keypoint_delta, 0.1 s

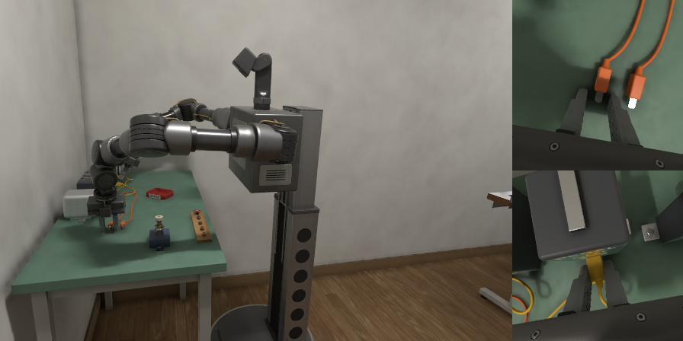R -644 469 1595, -42 90 -12, -28 0 96, 17. L -481 498 1062, -7 97 25, 96 0 27, 28. Base. Camera 1362, 1 25 97, 100 -5 0

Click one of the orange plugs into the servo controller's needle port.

R501500500506501481495501518 L500501501474500493527500508 B500500500
